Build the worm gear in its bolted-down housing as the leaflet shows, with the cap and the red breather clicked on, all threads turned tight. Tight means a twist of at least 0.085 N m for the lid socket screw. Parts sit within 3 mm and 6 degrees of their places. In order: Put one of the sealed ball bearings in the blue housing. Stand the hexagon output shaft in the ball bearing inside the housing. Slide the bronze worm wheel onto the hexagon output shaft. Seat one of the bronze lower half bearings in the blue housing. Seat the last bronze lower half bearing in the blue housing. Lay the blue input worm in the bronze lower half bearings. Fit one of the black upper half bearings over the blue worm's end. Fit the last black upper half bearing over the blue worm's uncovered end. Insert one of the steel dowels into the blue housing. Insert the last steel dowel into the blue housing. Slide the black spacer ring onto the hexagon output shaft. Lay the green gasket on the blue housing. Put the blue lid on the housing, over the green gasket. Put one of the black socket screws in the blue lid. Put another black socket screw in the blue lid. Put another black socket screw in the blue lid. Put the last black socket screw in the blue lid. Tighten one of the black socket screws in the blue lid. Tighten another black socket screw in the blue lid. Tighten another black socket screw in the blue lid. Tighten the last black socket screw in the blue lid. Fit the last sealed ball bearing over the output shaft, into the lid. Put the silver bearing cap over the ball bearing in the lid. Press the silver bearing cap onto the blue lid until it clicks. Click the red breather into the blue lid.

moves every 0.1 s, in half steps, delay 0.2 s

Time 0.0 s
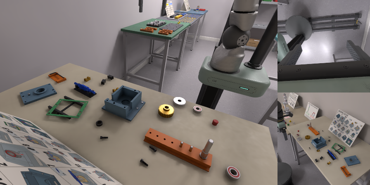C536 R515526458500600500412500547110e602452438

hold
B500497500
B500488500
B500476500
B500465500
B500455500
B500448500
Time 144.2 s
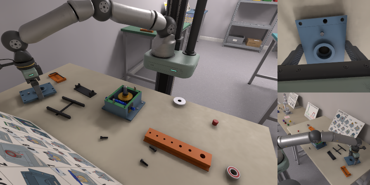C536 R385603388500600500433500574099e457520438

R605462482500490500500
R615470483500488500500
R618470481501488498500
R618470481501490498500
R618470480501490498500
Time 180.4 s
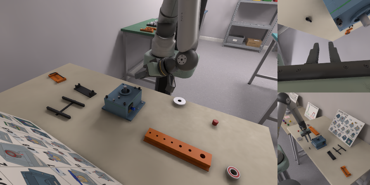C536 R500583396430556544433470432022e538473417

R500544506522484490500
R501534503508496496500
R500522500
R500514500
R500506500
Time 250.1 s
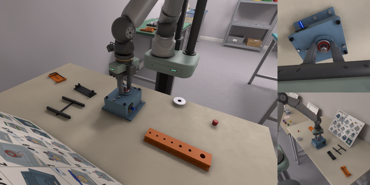C536 R487587373500600500568500573042e539470420

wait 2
R500488500
R502474501
R512452502500498500500
R528442503500496500500
R563464506500492500500
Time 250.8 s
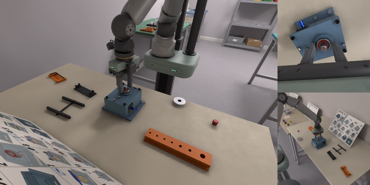C536 R488584373500600500568500573041e540469422

R598498509500490500508
R612520511500488500500
R612526511500486500506
R612528511502486501500
R614530512502486501507
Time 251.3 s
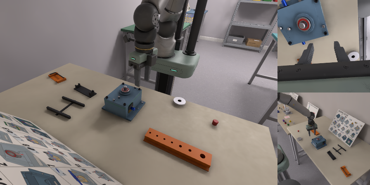C536 R508578375500600499562501578049e548462433

R614530512500486500500
R608530512501488498506
R592534509501490498500
R570538506500492500504
R539536504
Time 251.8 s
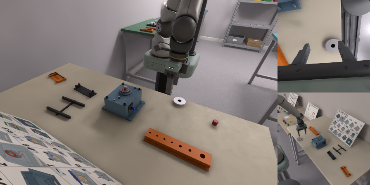C536 R539587379500600500551500586068e559462437

R514528502
R500520500
R500512500
hold
R498502499
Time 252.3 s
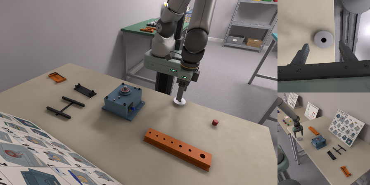C536 R549595379500600500548500588072e564466433

hold
R500500500
hold
hold
R500508500
R499518502
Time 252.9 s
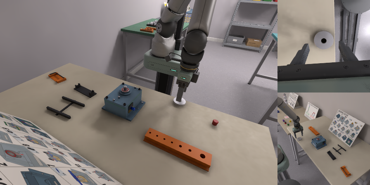C536 R549596379500600500548500588072e564466433

R499530502e507516479
R500536500e507520473
R500532500e502516475
R498522499e499512483
R500510500e500506494
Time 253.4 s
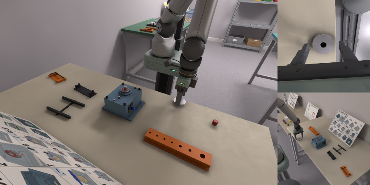C536 R548603380500600500548500588072e565469428

Re500502500
R500500500500498500460
R500500500500498500460
R500500500500500500460
R500500500500500500490
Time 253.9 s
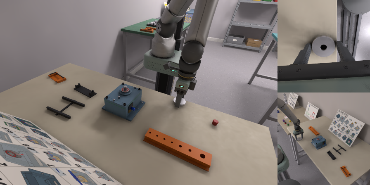C536 R548605380500600500547500588053e565470426

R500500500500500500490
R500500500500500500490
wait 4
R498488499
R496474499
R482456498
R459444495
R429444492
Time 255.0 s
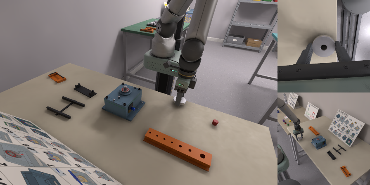C536 R548602380500600500547500588054e564469428

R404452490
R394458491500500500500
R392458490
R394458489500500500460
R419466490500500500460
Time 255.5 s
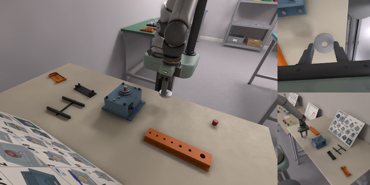C536 R527588377500600500547500588044e554463433

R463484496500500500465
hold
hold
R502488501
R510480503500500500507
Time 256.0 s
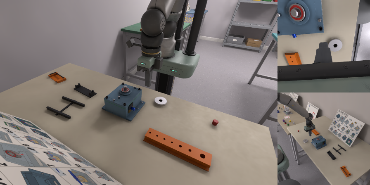C536 R511581376501600500547500588000e547463433

R535502507
R561536512500500500540
R567556513
R559562513499500502536
R537554508
